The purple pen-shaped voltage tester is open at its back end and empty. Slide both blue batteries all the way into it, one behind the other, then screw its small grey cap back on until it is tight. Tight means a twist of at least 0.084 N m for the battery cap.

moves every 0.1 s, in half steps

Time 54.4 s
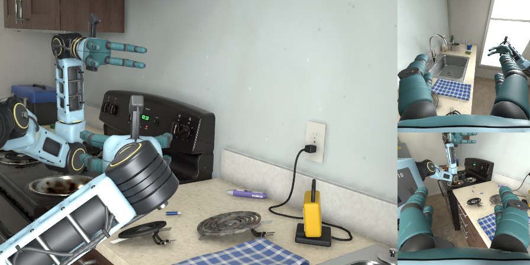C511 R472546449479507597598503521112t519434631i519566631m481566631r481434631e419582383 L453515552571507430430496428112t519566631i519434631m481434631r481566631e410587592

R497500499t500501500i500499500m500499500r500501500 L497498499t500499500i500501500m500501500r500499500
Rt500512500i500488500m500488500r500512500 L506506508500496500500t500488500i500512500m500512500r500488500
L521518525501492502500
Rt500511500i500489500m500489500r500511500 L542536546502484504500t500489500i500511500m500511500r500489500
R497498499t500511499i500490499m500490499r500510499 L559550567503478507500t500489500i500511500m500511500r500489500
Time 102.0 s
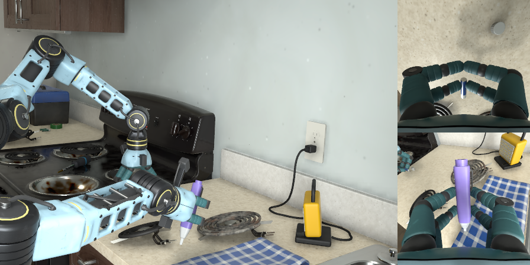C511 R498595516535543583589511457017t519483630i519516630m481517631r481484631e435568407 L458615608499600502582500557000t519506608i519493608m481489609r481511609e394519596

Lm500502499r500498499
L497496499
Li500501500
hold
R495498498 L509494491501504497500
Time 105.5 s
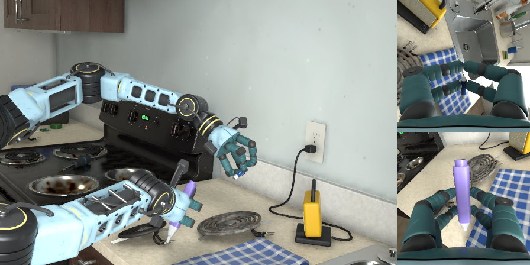C511 R493595517528543586587527459017t518483630i519515630m481517631r481484630e434570406 L535578541568559456512432427000t519506608i519493608m481489609r481511609e426534591

R493496499502500504500 L475460452508540471500
R491498500502500504500 L467462454510540471500
R491498500502500504500 L458460456509540469500
R491498500502500504500 L450460456510540471500
L441460456510540471500
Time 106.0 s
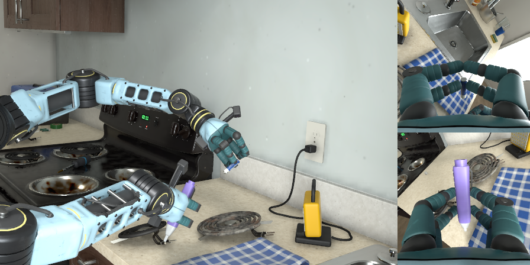C511 R492595517527542587586529459017t518483630i519515630m481517631r481484630e434570406 L528570532565549442478439424000t519506608i519493608m481489609r481511609e422539595

R493498499502500504500 L432462457511538472500
R493498499 L424464459511538472500
R493498499502500504500 L426472463510532475500
L435486467508526480500
L447504473505518488500
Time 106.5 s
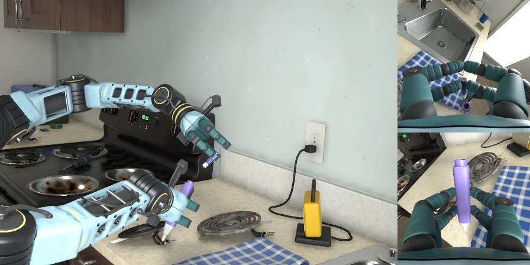C511 R492594517526542587586531459017t518483630i519515630m481517631r481484630e434571406 L514565525559543432452450428000t519506608i519493608m481489609r481511609e415544599

L460520477504512494500
L470528484
L478528486
L482522491
hold
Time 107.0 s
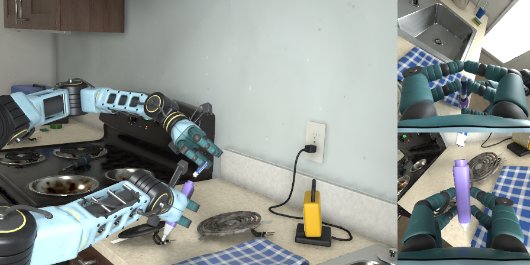C511 R492595517526542587586532459017t518483630i519515630m481517631r481484630e434571406 L510570522557542430449452429000t519506608i519493608m481489609r481511609e412547601

hold
hold
hold
L496500495
L494502496
L493504495
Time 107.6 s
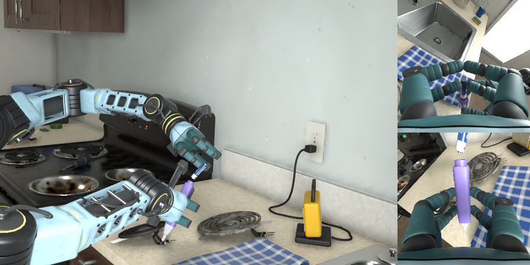C511 R492595517526542587586532459017t518483630i519515630m481517631r481484630e434571406 L509571522557542430449452429000t519506608i519493608m481489609r481511609e412547601

L493506495
L493506495502500499500
L493504495
L494504496
L496502495
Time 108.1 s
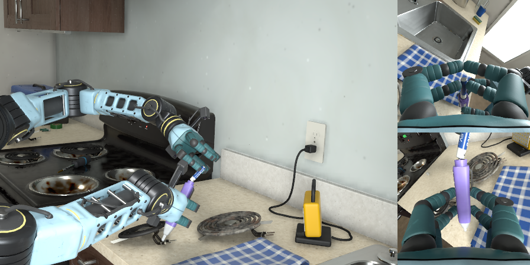C511 R492595517526542587586532459017t518483630i519515630m481517631r481484630e434571406 L508572522557543430449452429000t519506608i519493608m481489609r481511609e412548601

L497502495
L497502495
L496502497496498497500
L495500498494494492500
L490500503490490485500
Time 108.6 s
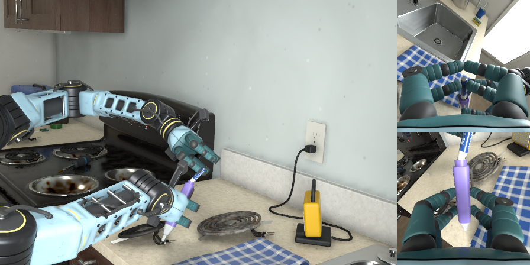C511 R492595517526542587586532459017t518483630i519515630m481517631r481484630e434571406 L508573521559540430449452429000t519506608i519493608m481489609r481511609e412548601

L487498504488488479500
L483498506485486478500
L483500506485486478500
L485504505485484478500
L484504503486486480500
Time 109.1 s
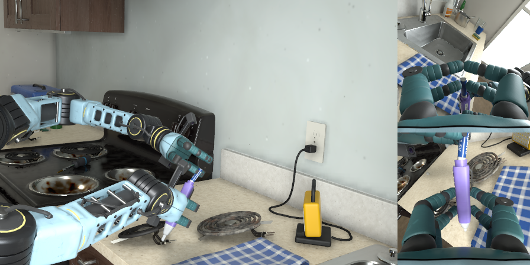C511 R492595517526542587586532459017t518483630i519515630m481517631r481484630e434571406 L507573523571524434449453428000t519506608i519493608m481489609r481511609e405554603

Re499502503 L483506502487488482500e475530503
L480506496489492486500
L483506493
L487508491497498493500
L491506491
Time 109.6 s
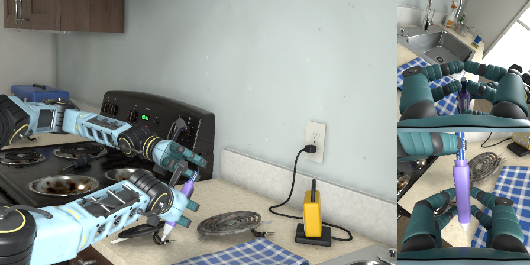C511 R492595517526542587586532459017t518483630i519515630m481517631r481484630e434571406 L504574523576514436449452428000t519506608i519493608m481489609r481511609e401561604

L495504494499500498500
hold
hold
hold
hold
Lt500506508i500495508m500496507r500503507
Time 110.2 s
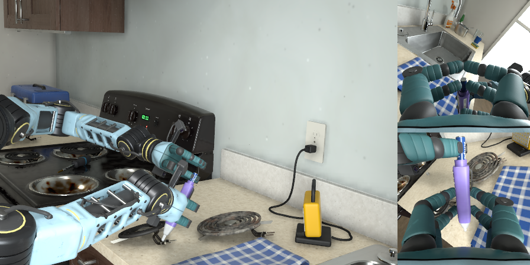C511 R492595517526542587586532459017t518483630i519515630m481517631r481484630e434571406 L504575523576514436449452429000t519506608i519493608m481489609r481511609e401562603

Lt500523520i500477520m500479519r500521519
Lt500545523i500455523m500458523r500542523
Lt500552514i500451516m500454516r500546516
Lm500462505r500539505
Lm500478499r500522499
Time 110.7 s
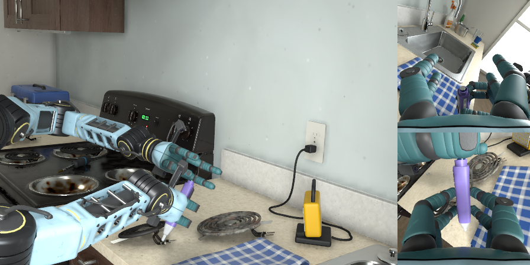C511 R492595517526542587586532459017t518483630i519515630m481517631r481484630e434571406 L504575523576514436449452429099t519560633i519445633m481444633r481556633e401562603

Lt500506498i500489498
Lt500502499
Lt500495500i500503499m500505500r500495500
L495494503t500488500i500510499m500512500r500488500
L495490507t500488500i500511500e497478504
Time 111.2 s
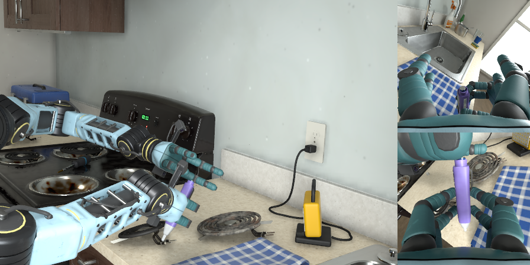C511 R492595517526542587586532459017t518483630i519515630m481517631r481484630e434571406 L504575523576514436449452429103t519560632i519440632m481439632r481561632e401562603

Rt501526488i499460472m499457468r499542468 L491482513t500490499i500510499m500510499r500490499
L488476521t500489499i500511499m500510499r500490499
L483466537498498501500t500489500i500511500m500511500r500490500
L479464557495496503500t500488500i500512500m500512500r500489500e445538500
L472482580485492505500t500487500i500512500m500512500r500488500e424578490
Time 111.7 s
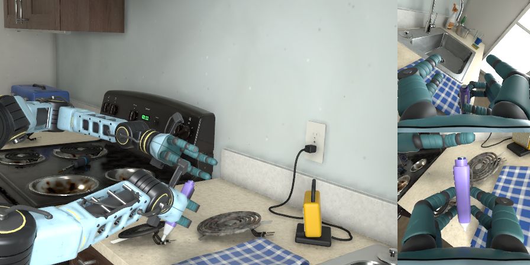C511 R492595517526542587586532459017t519483630i519516630m481517631r481484630e434571406 L502570529577514438450451428070t519542631i519456631m481455631r481545631e395561604

L468506598475488508500t500488500i500512500m500512500r500489500
L462530610465484510500t500488500i500512500m500512500r500489500
L463542616461482512500t500490500i500512500m500512500r500488500
L464546618460478515500t500495500i500505500m500510500r500488500
L466546617461476517500t500497500i500505500m500505500r500494500
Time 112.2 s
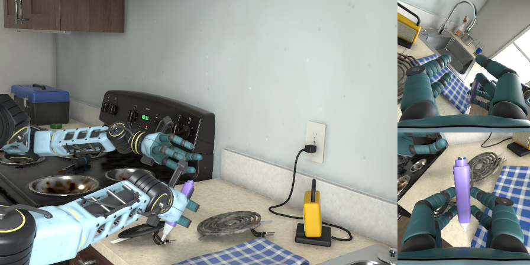C511 R492595517526542587586532459017t519483630i519516630m481517631r481484630e434571406 L496575551582507444462434436037t519526631i519472631m481472631r481529631e376582597

L467546614461474517500i500502500r500499500
L467544611462474518500t500495499i500508498m500506498r500495498e444532463
L468544609463472520500t500499500i500501500m500501500r500498500e450516471
L468542604463472520500i500501500m500501500r500498500e456504479
L469540602464470522500
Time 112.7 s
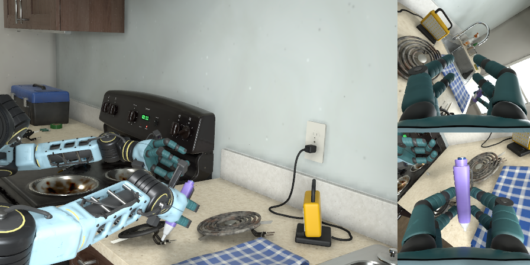C511 R492595517526542587586532459017t519483630i519516630m481517631r481484630e434571406 L490583574591506458482415451031t519523631i519476631m481476631r481524631e364589590

L470538594464470522500
L472534589467470523500
L472532585467468523500e472478498
L473530582468468522500e474482497
L473528578468468522500e479486497
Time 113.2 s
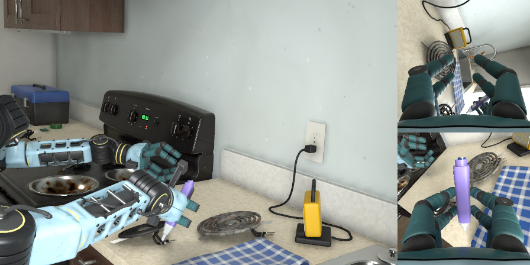C511 R492595517526542587586532459017t519483630i519516630m481517631r481484630e434571406 L485591593596512475505404471031t519524631i519476631m481476631r481524631e358586588

L475526572468466522500e482484500
L476526570468466522500e484480503
L478524564471466523500e486472507
L479522561471466523500e488466512
L479520557471466523500e492462515
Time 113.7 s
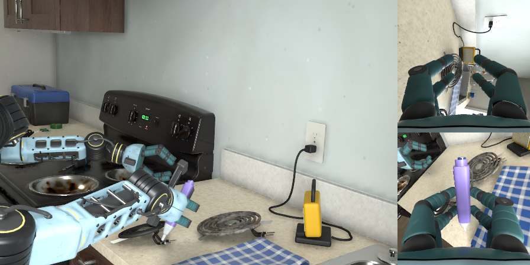C511 R492594517526542587586532459017t519483630i519516630m481517631r481484630e434571406 L481597608597524494524403495031t519524631i519476631m481476631r481524631e354582588

L480518554473464522500e495470512
L480516550473464522500e500490504
L481516547473462522500e507514497
L481514547473462522500e514540489
L482514545473460522500e523552484
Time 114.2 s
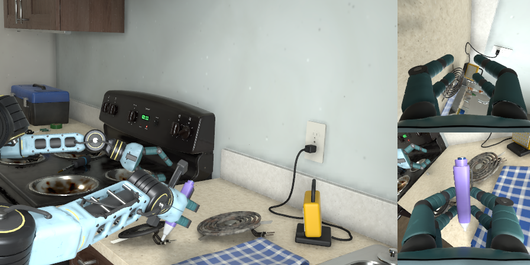C511 R492595517526542587586532459017t519483630i519516630m481517631r481484630e434571406 L477601619591540510537409521031t519524631i519476631m481476631r481524631e354581589

L482512540473460522500e527542491
L483512537473460522500e527526500
L484510535475462521500
L484510532475462521500
L484508528475460521500
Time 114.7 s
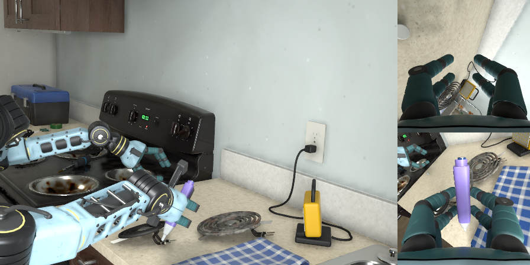C511 R492595517526542587586532459017t519483630i519516630m481517631r481484630e434571406 L474604627579556524541422547031t519524631i519476631m481476631r481524631e359587589

L487508524474460519500
L488506521474460519500
L488506521474460519500
L489504519476460519500
L488504517477460520500
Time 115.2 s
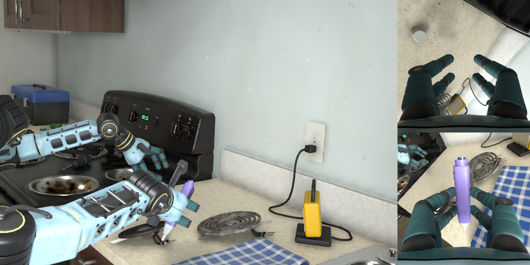C511 R492595517526542587586532459017t519483630i519516630m481517631r481484630e434571406 L472606632563571532534438570031t519524631i519476631m481476631r481524631e366585593

L489504514476460519500
L490502512476460519500
L489502510475460517500
L490500507475460517500
L491500504475460517500e543470524
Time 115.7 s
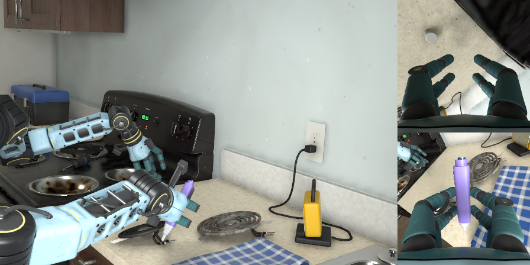C511 R492595517526542587586532459017t519483630i519516630m481517631r481484630e434571406 L470608635544583533519455587031t519524631i519476631m481476631r481524631e374582597

L491500504477460516500
L492500502477458516500
L492498502477458516500
L491498500476458514500
L490498498476458514500
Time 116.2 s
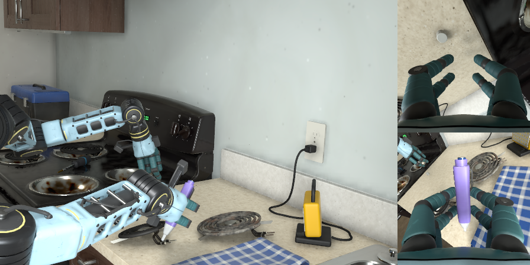C511 R492595517526542587586532459017t519483630i519516630m481517631r481484630e434571406 L468608635526592528497472596031t519524631i519476631m481476631r481524631e382576601

L492498497475458512500
L493496495475458512500
L494496492475458512500
L494494492477458511500
L493494490477458511500
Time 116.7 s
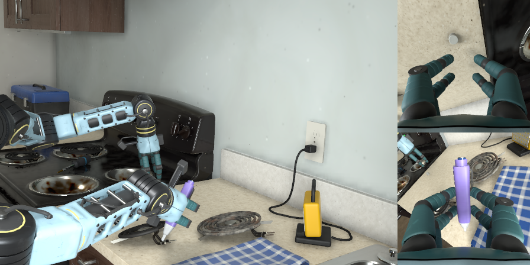C511 R492595517526542587586532459017t519483630i519516630m481517631r481484630e434571406 L467609634511598517470487595031t519524631i519476631m481476631r481524631e390572603

L493496490476458510500
L493496490476460510500
L493498490478462509500
L494498492486472507500
hold
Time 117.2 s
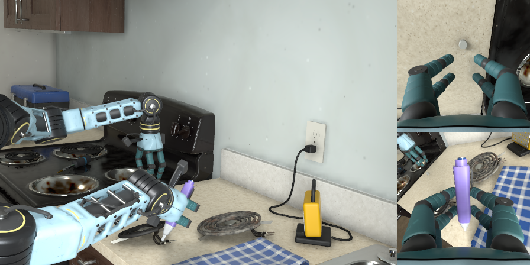C511 R492595517526542587586532459017t519483630i519516630m481517631r481484630e434571406 L466608633501600503446498584031t519524631i519476631m481476631r481524631e395567603

L496498497
hold
hold
hold
L496516497497498499500
L496534495496494500500
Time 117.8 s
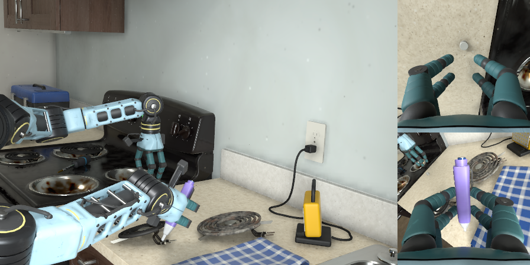C511 R492595517526542587586532459017t519483630i519516630m481517631r481484630e434571406 L466609632500600502444499583031t519524631i519476631m481476631r481524631e395567603

L496544495
L496542497
L496530497
hold
hold
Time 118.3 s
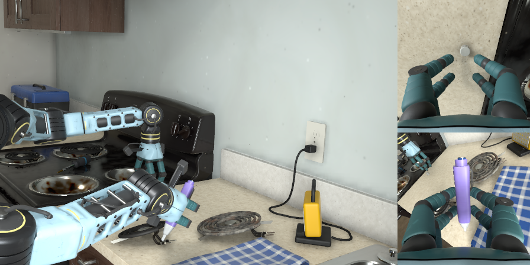C511 R492595517526542587586532459017t519483630i519516630m481517631r481484630e434571406 L466617632500600500442500581031t519524631i519476631m481476631r481524631e395569603

hold
hold
L497506499
L495514498
L493522499
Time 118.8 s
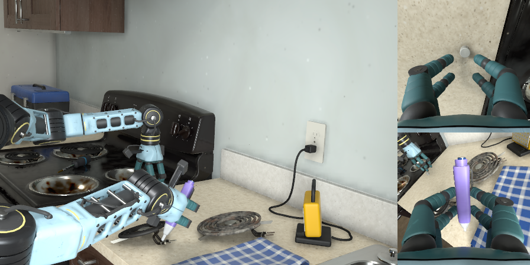C511 R492595517526542587586532459017t519483630i519516630m481517631r481484630e434571406 L466618632500600500442500581031t519524631i519476631m481476631r481524631e395569603

L493528499
L493528499
L495524498
L495518498
L496512497e501492502
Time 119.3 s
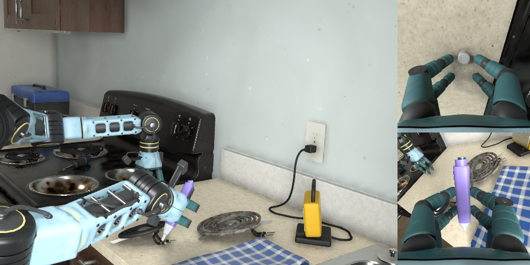C511 R492595517526542587586532459017t519483630i519516630m481517631r481484630e434571406 L465623632500600500442500581031t519524631i519476631m481476631r481524631e394570603

hold
hold
L497498499
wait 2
Lt500495500i500505500m500505500r500495500
hold
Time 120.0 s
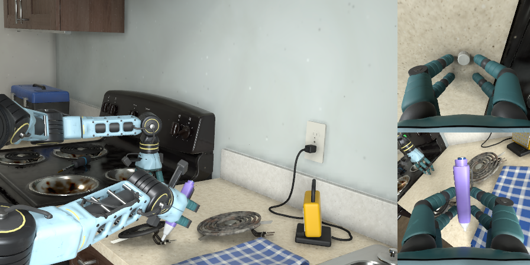C511 R492595517526542587586532459017t519483630i519516630m481517631r481484630e434571406 L465624632500600500442500581030t519523631i519477631m481477631r481523631e394569603

Lt500495500i500505500m500505500r500495500
Lt500495500i500505500m500505500r500495500
Lt500495500i500505500m500505500r500495500
Lt500495500i500505500m500505500r500495500
Lt500499500i500501500m500505500r500495500
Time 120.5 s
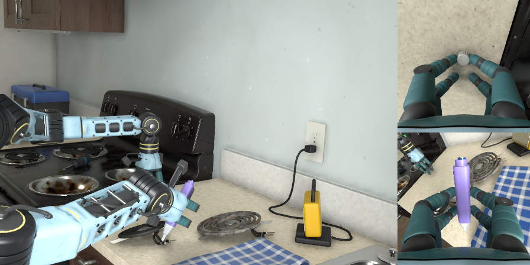C511 R492595517526542587586532459017t519483630i519516630m481517631r481484630e434571406 L465624632500600500442500581016t519516631i519483631m481484631r481516631e394569603

Lt500501500i500499500m500505500r500495500
Lm500505500r500495500
Lm500505500r500495500
Li500501500m500505500r500495500
Lm500505500r500495500
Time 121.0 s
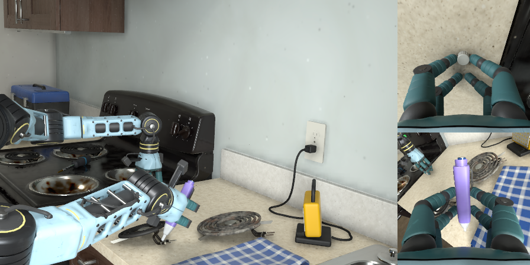C511 R492595517526542587586532459017t519483630i519516630m481517631r481484630e434571406 L465624632500600500442500581018t519517631i519482631m481490631r481509631e394569603

Lt500499500m500503500r500497500
Lt500493497i500510496m500508496r500492496
Lt500487495i500519492m500516491r500484491
Lt500484493i500524489m500521487r500479487
Lm500520488
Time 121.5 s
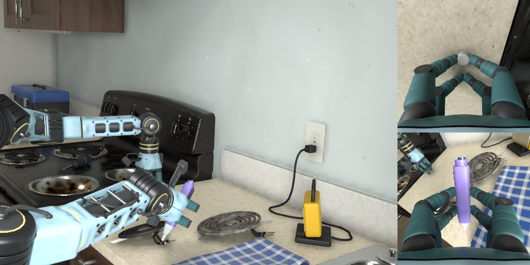C511 R492595517526542587586532459017t519483630i519516630m481517631r481484630e434571406 L465624632500600500442500581013t519514630i519485631m481495630r481505630e394569603

hold
Lt500490497i500516494m500513493r500487493
Lt500494498i500510496m500508496r500492496
hold
hold
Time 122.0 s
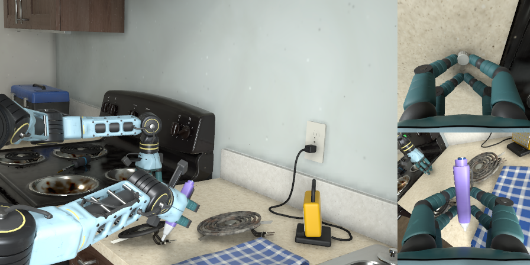C511 R492595517526542587586532459017t519483630i519516630m481517631r481484630e434571406 L465624632500600500442500581014t519514631i519484631m481494630r481506630e394569603

R503496496499498494500 L496492497
R507494497498498487500 L496482497
R513492496496498482500 L496466497
R515490495496496478500 L498448496
R519490493496496473500 L500432491499500498500
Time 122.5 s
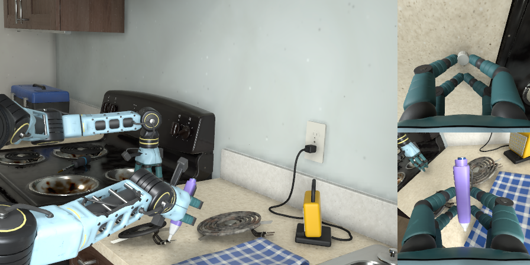C511 R494594517528541587589522460017t519483630i519516630m481517631r481484630e434571407 L465619632500600500442500581014t519514631i519484631m481494630r481506630e393569603

R520490495495496471500 L506424479497502495500t500493498i500512496m500509496r500490496
R520490495494496470500 L518438451493504486500t500492497i500515494m500512494r500488494
R518492496493496468500 L532458420490506476500t500490496i500517493m500514493r500486493
R516492497493496468500e503494505 L544476394486508467500t500488495i500519492m500516491r500484491
R514494497493498468500e504490503 L550486378483508464500t500487495i500521491m500518490r500482490
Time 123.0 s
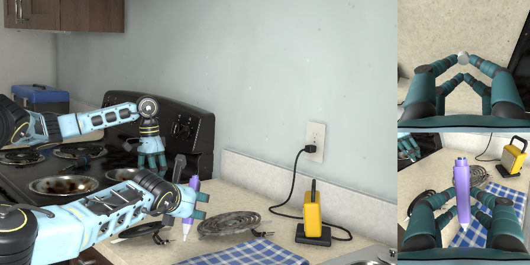C511 R499592516534539586593501463017t519483630i519516630m481517631r481484630e434571407 L471609620514599495445512583013t519514630i519484631m481495630r481505630e392572602

R510494497491498469500 L551488371479510461500t500486494i500523490m500520489r500480489
R508496498491498469500 L551488366477512462500
R504496500490498469500 L549484367477514462500m500519489
R501498502490498469500 L546478366475516463500
R497500504490498469500 L544472365474516464500
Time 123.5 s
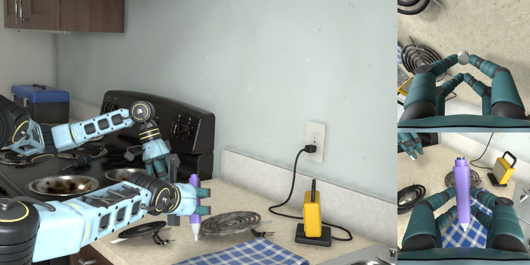C511 R501592517541536584591479465017t519483630i519515630m481517631r481484630e435568407 L481606593536591479458536584013t519514630i519485631m481495630r481505630e389580600

R495502503488498470500 L539466365473518467500
R493502503488498470500 L535458367470518470500e509518491
R491504504486498471500 L532452369469518473500
R486506507486498471500 L526444371466520476500
R482508509484500472500 L520434377464520477500
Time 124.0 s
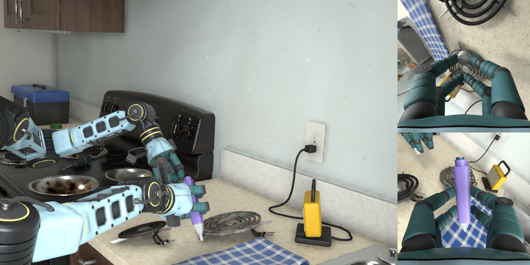C511 R500593518547535581585457469017t519483630i519515630m481517631r481484630e435568407 L489597567548577458477558578013t519514630i519485631m481495630r481505630e391584598

R479508508485500474500 L511424381463520483500
R481508507486500476500 L503414387461520488500
R481508507488500479500 L494404396459518493500
R483506506489500483500 L489402405459518498500
R485504505494500487500 L492424424467514501500
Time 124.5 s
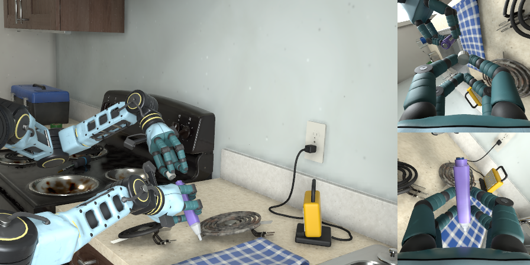C511 R497595520552535578578443474017t519483630i519515630m481517631r481484630e433574408 L489579546546560434490577563013t519514630i519485631m481495630r481505630e397583598

L497456439476510501500
L504490454
L509512464
L511522472
L510522480t500488496i500519491m500516491r500483491
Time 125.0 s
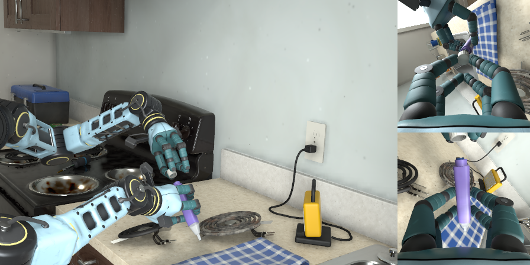C511 R496595520553535577576441474017t519483630i519515630m481517631r481484630e433575409 L491578537543555428491582557013t519514630i519485631m481495630r481505630e401581598

L506514486t500490496i500517492m500514492r500485492
Lt500494498i500511496m500508496r500492496
hold
L496500497
Li500511496
Rt500526487i500460473r500542467
L496500497497500499500
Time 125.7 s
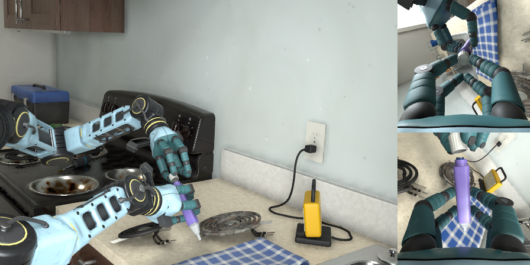C511 R496595520553535577576441474017t519483630i519515630m481517631r481484630e433575408 L492580536543554428491582557014t519515631i519484631m481494630r481506630e401581598

L498502496496500497500
L500504496494500496500
L501506493
L501506493
hold
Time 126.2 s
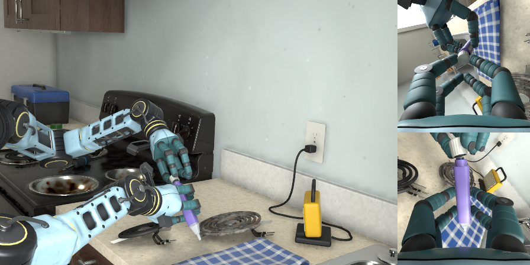C511 R496595520553535577576441474017t519483630i519516630m481517631r481484630e433575408 L492581536544552427492584554014t519515631i519484631m481494630r481506630e401583597

L499502494
L499498494
L499498494502500499500
L497496493503500501500
L497496493505500502500
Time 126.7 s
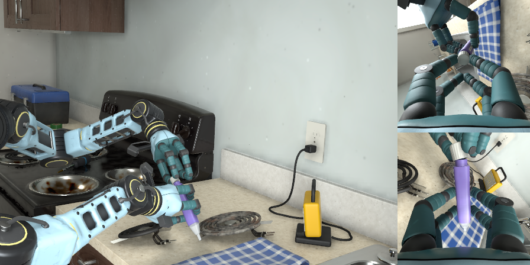C511 R496595520553535577576441474017t519483630i519516630m481517631r481484630e433575408 L492581535544552427492584554014t519515631i519484631m481494630r481506630e401583597

L497496495505500502500
L501496497505498502500
L502496499505498502500
L501496497506498504500t500493498i500512496m500509496r500490496
L498498496509498505500i500511496m500508496r500491496
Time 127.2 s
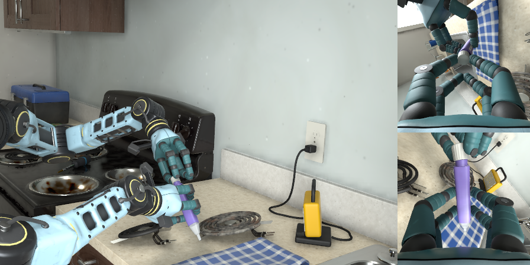C511 R496595520553535577576441474017t519483630i519516630m481517631r481484630e433575408 L493581534544556429490581558014t519515631i519485631m481494630r481506630e402580598

L497498495511498504500
L497500493513498505500
L497500495513498505500
L498498496512502501500
L498498496507506497500
